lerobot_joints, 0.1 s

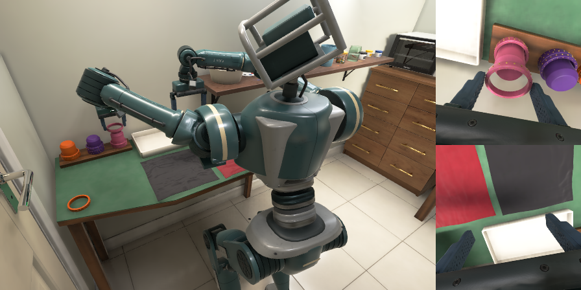R joints 109 -20 -84 61 -73 98 -104, 372 187 965, 0 0 -100, -13 99 0, 110. L joints -46 127 24 78 117 -53 15, 551 479 861, 31 5 -95, -15 99 0, 70. Torso joints 256. Base. Camera -468 414 1374, 77 -32 -55, -37 -93 2
{"right_j1.pos": 109.4, "right_j2.pos": -19.8, "right_j3.pos": -84.4, "right_j4.pos": 61.3, "right_j5.pos": -73.3, "right_j6.pos": 97.7, "right_j7.pos": -104.5, "right_grip.pos": 100, "left_j1.pos": -46.2, "left_j2.pos": 126.7, "left_j3.pos": 23.9, "left_j4.pos": 77.8, "left_j5.pos": 116.9, "left_j6.pos": -52.8, "left_j7.pos": 15.1, "left_grip.pos": 64, "t1.pos": 256.1, "forward.pos": 0.0, "left.pos": 0.0, "turn_left.pos": 0.0}

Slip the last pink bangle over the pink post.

{"right_j1.pos": 109.4, "right_j2.pos": -19.8, "right_j3.pos": -84.4, "right_j4.pos": 61.3, "right_j5.pos": -73.3, "right_j6.pos": 97.7, "right_j7.pos": -104.5, "right_grip.pos": 100, "left_j1.pos": -46.4, "left_j2.pos": 126.5, "left_j3.pos": 23.8, "left_j4.pos": 78.1, "left_j5.pos": 116.7, "left_j6.pos": -52.3, "left_j7.pos": 15.3, "left_grip.pos": 61, "t1.pos": 256.1, "forward.pos": 0.0, "left.pos": 0.1, "turn_left.pos": 0.0}
